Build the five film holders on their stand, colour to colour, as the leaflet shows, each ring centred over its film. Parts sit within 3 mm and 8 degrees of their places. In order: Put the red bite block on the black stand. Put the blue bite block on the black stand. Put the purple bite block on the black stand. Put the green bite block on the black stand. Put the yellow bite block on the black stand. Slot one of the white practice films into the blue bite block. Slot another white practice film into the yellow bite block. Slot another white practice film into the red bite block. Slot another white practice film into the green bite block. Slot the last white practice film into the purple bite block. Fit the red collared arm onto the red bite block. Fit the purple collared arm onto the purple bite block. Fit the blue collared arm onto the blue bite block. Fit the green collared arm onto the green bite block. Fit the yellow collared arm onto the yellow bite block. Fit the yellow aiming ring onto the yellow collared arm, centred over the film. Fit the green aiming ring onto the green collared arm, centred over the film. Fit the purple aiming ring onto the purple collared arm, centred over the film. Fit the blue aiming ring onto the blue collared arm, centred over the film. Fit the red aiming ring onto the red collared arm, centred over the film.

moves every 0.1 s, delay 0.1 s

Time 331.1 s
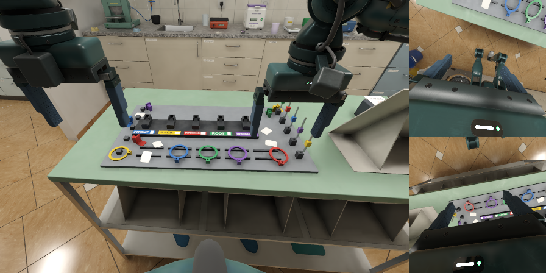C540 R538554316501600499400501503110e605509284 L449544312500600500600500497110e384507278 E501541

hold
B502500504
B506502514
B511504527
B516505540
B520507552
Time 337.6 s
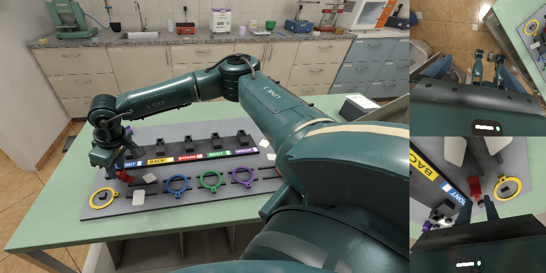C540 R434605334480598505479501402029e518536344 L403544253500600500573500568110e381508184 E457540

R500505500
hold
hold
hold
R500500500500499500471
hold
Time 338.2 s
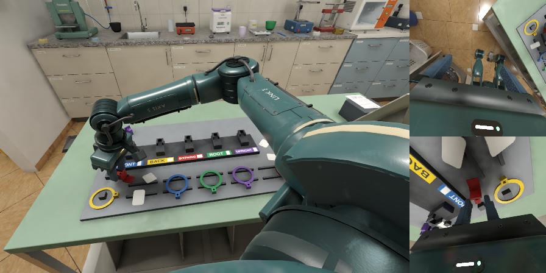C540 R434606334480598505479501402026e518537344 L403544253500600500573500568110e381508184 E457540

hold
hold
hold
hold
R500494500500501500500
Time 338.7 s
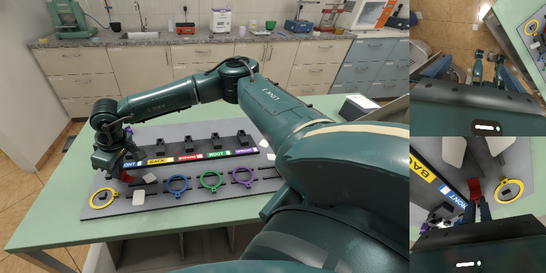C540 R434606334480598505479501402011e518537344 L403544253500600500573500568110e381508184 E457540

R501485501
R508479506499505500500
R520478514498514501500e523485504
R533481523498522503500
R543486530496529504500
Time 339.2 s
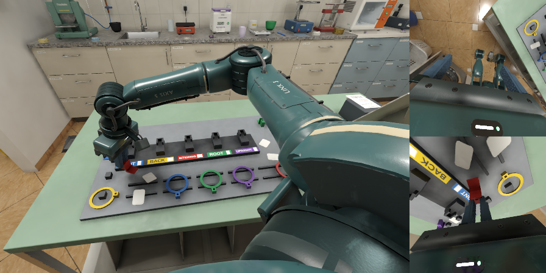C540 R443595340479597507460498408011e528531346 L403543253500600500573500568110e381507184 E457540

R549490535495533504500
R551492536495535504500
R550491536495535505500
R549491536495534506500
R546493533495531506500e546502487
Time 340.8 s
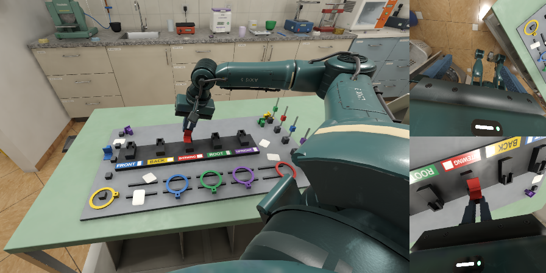C540 R485593369474595517404477485011e571534339 L403544253500600500573500568110e381508184 E457540

R500506499500500500500
R501504500
R502502501
R504502501500500498500
R504503502501500495500
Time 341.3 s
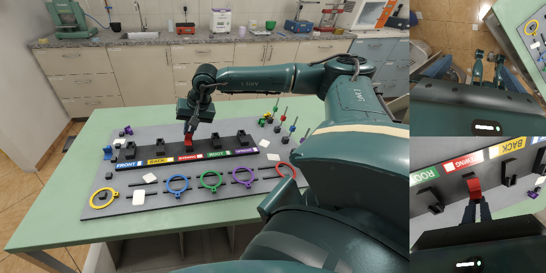C539 R486595369474595517404477485011e571535339 L403544253500600500573500568110e381508184 E457540

R500503503502500490500
R498503503502500486500
R497504502502500486500
R497504501502500489500
R498504501502500494500
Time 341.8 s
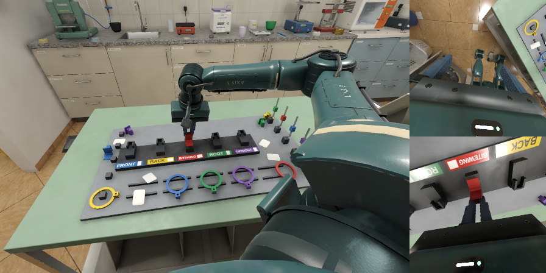C540 R485597370493598520401496484011e562533342 L403544253500600500573500568110e381508184 E457540

R499504501
R499504500
R500503500
hold
R500503500
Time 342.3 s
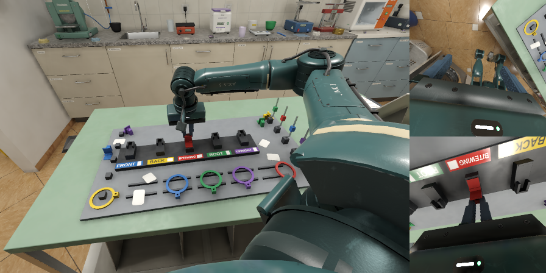C539 R485598370498598521401501484011e559533344 L403544253500600500573500568110e381508184 E457540

hold
hold
R499503500500500500518
hold
hold
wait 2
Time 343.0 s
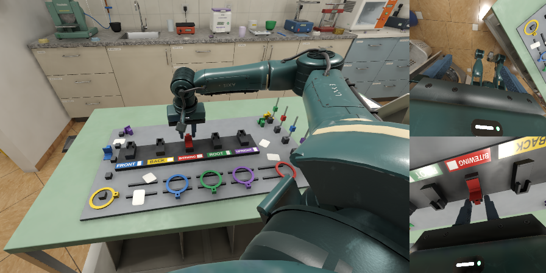C540 R485599370498598521401502484029e559533343 L403544253500600500573500568110e381508184 E457540

hold
R500495500
R500486500
R493481499
R482482498
R468487497
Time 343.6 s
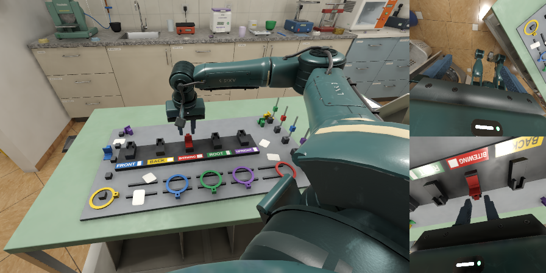C540 R482593370498598521401501484029e556531344 L403544253500600500573500568110e381508184 E457540

R454495496e456492507
R446502495
R442504494
R441505494499501500500
R441505495
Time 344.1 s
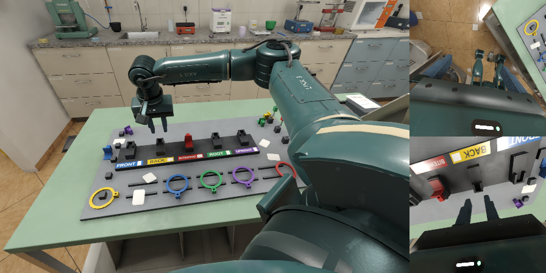C540 R455591367499598521401502485029e527530346 L403544253500600500573500568110e381507184 E457540

R441505494
R440504494
R445505495
R452506497
R465509498
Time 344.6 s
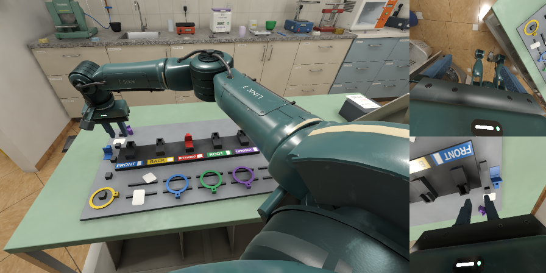C540 R426593365499598520401502485029e500533337 L403544253500600500573500568110e381507184 E457540

R480512499
R492511500
hold
hold
hold
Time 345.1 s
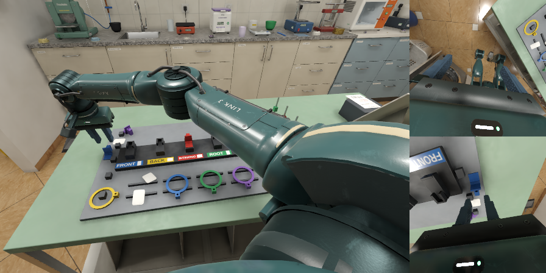C540 R416598364498598521401502485029e488537329 L403544253500600500573500568110e381508184 E457540

R500510501500502500500
R500519501500504500500
R500519500501503500500
R500513500
R500507500
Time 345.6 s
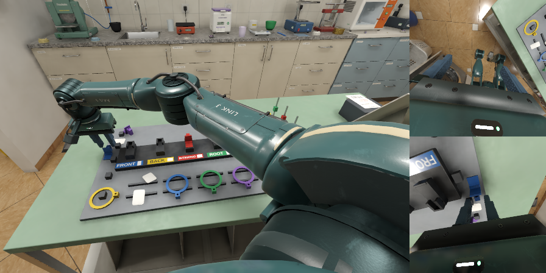C540 R416605364499598522401502489029e487541328 L403544253500600500573500568110e381508184 E457540

R500502500
hold
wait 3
R500500500500500500471
hold
hold
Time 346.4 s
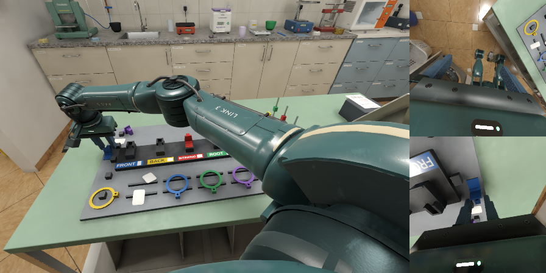C540 R416606364499598522401502489019e487541329 L403544253500600500573500568110e381508184 E457540

hold
hold
hold
R500495500
R500487500
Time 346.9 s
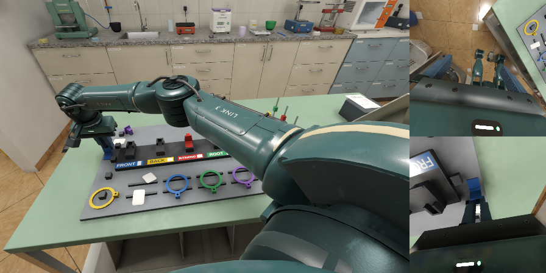C540 R416605364499598522401502489011e487540329 L403544253500600500573500568110e381508184 E457540

R503479500499500501500
R508473499499500503500
R517473499499499506500
R528479498499498509500
R535484497498498510500
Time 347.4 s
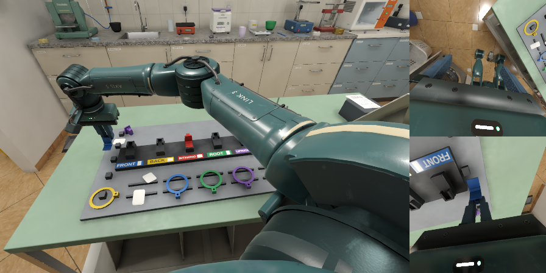C540 R423592363490597521401493487011e503533339 L403544253500600500573500568110e381508184 E457540

R535489496498498511500
R531496496498498510500
R521503498499498507500
R511509499499499503500
hold
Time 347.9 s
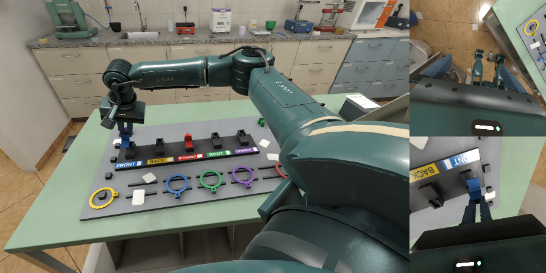C540 R436591362475595518404478485011e524533346 L403544253500600500573500568110e381508184 E457540

hold
R500500500
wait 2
R500501500
R500504500500500501500
R499507501
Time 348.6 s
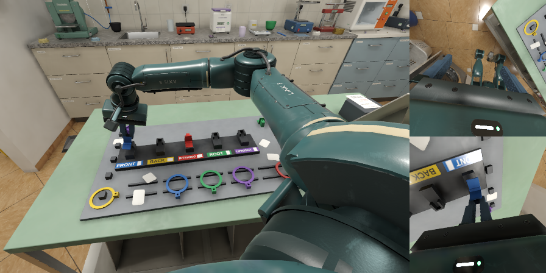C540 R437593362474595518404477485011e526534346 L403544253500600500573500568110e381508184 E457540

R499508501
R500506500
R501504500
R502502500
R503502501501500498500
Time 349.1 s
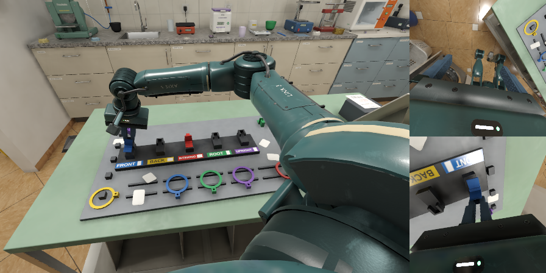C540 R437595362474595518404477485011e526535346 L403544253500600500573500568110e381508184 E457540

R503502502501500496500
R500503503502500491500
R498504503502500486500
R498504502502500486500
R497504502503500489500
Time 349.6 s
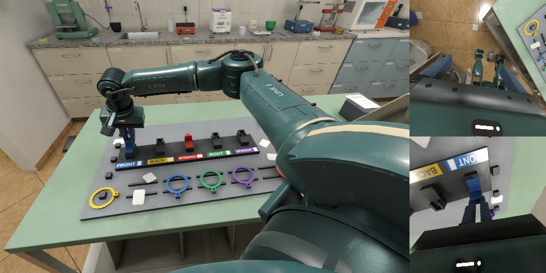C539 R437597362492598520401495484011e516534344 L403544253500600500573500568110e381508184 E457540

R498504502502500494500
R499504502501500498500
R499504501
R500503501
R500503501
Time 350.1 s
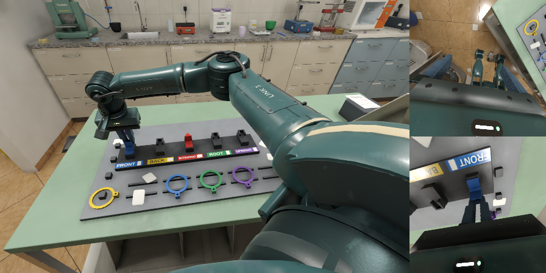C539 R436598362498598521401501484011e512534343 L403544253500600500573500568110e381508184 E457540

hold
hold
R500503501501500500518
hold
hold
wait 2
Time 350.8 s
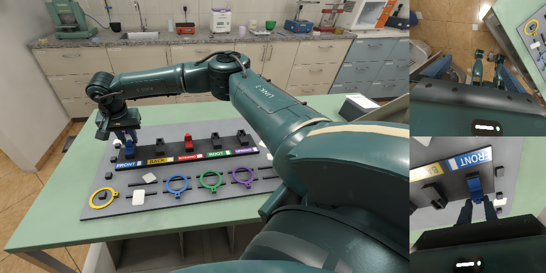C539 R437598363498597522401501484029e512534343 L403544253500600500573500568110e381508184 E457540

hold
R499495500500500501500
R499487500e501491500
R500482501499504501500e501489500
R499483504499511503500e500493500
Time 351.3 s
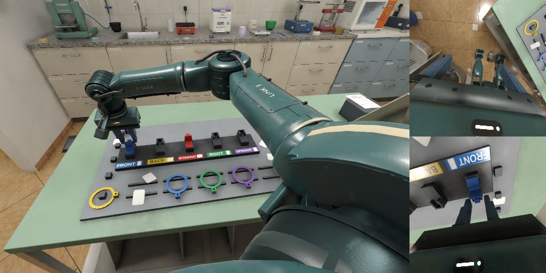C540 R436596362497597522401500484029e512532343 L403544253500600500573500568110e381508184 E457540

R497488507499519505500e499496499
R496493510498526507500e496499499
R495497511497532508500e496500498
R495500513496536509500e496502498
R495502514496538510500e496505499
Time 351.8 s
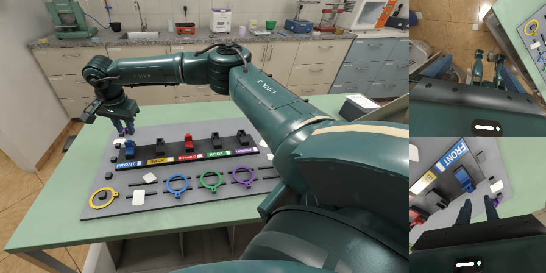C540 R434590367495598521406489532029e511530342 L403543253500600500573500568110e381507184 E457540

R494503514496539510500
R494504513496539509500
R494503513495538509500
R494502514495538509500
R495503514495539509500
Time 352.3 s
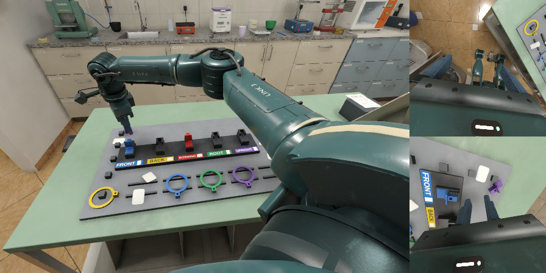C540 R431591374492598518449480584029e508533341 L403543253500600500573500568110e381507184 E457540

R495503513495539509500
R494502513494538508500
R494503514494538508500
R494503513494537508500
R495504512495534507500
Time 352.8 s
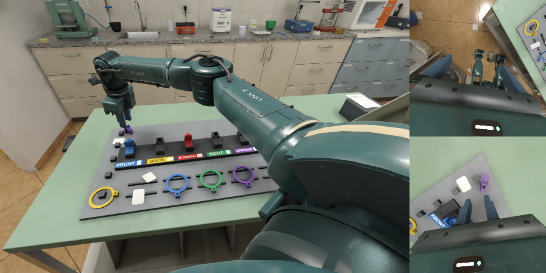C540 R428593383488598515530489595029e501536338 L403543253500600500573500568110e381507184 E457540

R496505510496528505500
R497508508497520504500
R498510505498513503500
R499509502499506501500
R500504501500502500500
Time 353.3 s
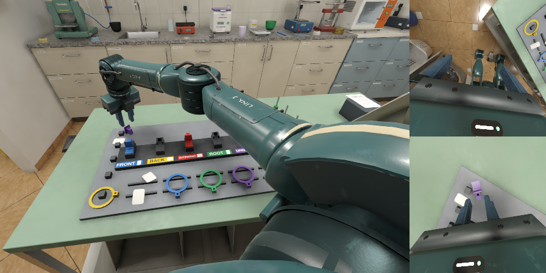C540 R427596387486598515565498576029e496538335 L403543253500600500573500568110e381507184 E457540

hold
hold
hold
R501505500499497500500
R501511500499494500500
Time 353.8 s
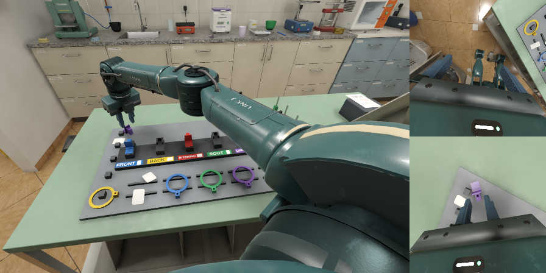C540 R427598387486598514566499575029e495539335 L403543253500600500573500568110e381507184 E457540

R500514500500495500500
R499514500
R500512500
R500509500
R500504500
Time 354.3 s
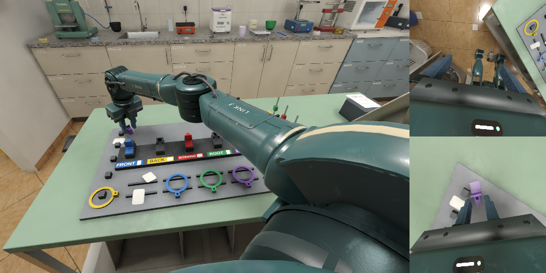C540 R427605387485598513562499578029e495543334 L403543253500600500573500568110e381507184 E457540

hold
hold
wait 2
R500500500500500500471
hold
hold
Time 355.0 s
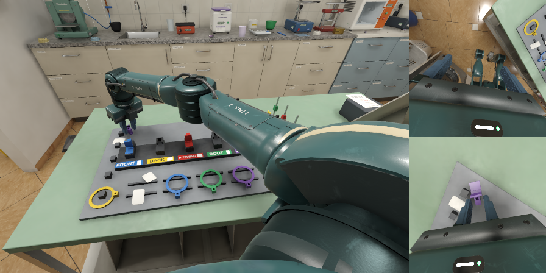C540 R427605387485598513562499578022e495543334 L403543253500600500573500568110e381507184 E457540

hold
hold
hold
R500495500
R500485500
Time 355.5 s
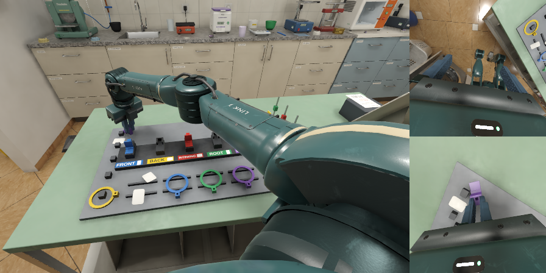C540 R427605387485598513562499578011e495543334 L403543253500600500573500568110e381507184 E457540

R503475500500498500500
R508468499500495499500
R521468498500487496500
R538476496500476493500
R553486495499467491500
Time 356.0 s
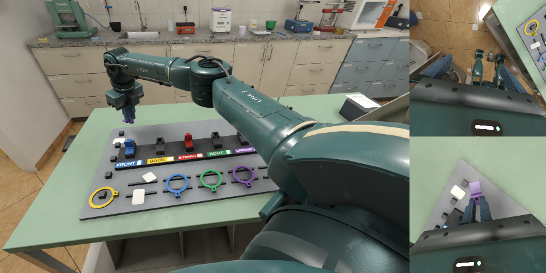C540 R434590386487598512549496587011e502536339 L403543253500600500573500568110e381507184 E457540

R561493494498462489500
R564496494497459489500
R565498493496458490500
R566498493494459491500
R566497494493459491500
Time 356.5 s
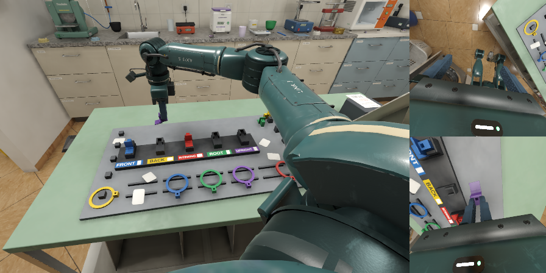C540 R467587382501600502477498597011e531532346 L403543253500600500573500568110e381507184 E457540

R565497494492458492500e544496497
R565498493491458493500
R565498494490459494500
R566497494489459495500
R565497494488460496500
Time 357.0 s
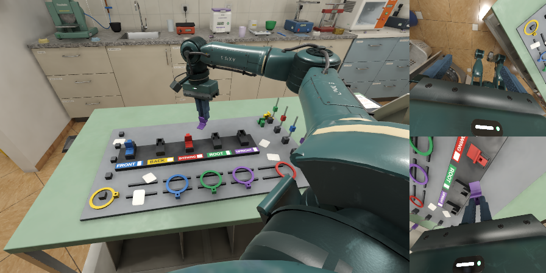C540 R507585378517598491412519544011e561533343 L403544253500600500573500568110e381508184 E457540

R562497494487461497500
R554501495487466497500
R543508496490474498500
R528514498493483498500
R513517499496492499500
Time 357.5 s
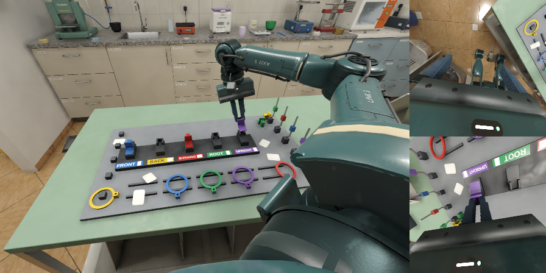C540 R533588376527595483404525487011e575535337 L403544253500600500573500568110e381508184 E457540

R503514500
R500507500
hold
hold
hold
R500504500
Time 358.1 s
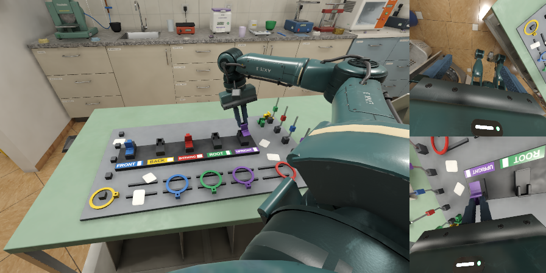C540 R533592376528594482404525485011e576536336 L403544253500600500573500568110e381508184 E457540

R500507500501499500500
R500507500
R500506500
R499504500
R497502500
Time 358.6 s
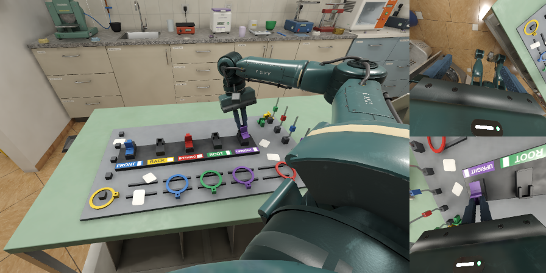C540 R533594376528595483405525484011e576536336 L403544253500600500573500568110e381508184 E457540

R496501500499500502500
R497501500499500505500
R499502502499500510500
R500502503498500514500
R501503503498500514500
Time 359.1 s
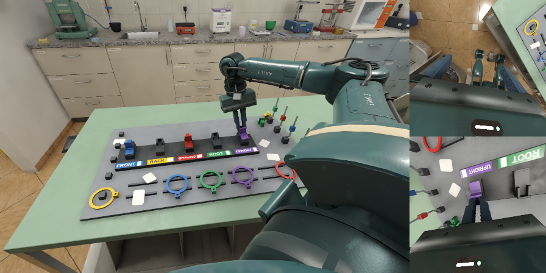C539 R533595376521596482403518484011e577536335 L403544253500600500573500568110e381508184 E457540

R501504503499500512500
R501504502500500507500
R500504502
R500504501
R500504500
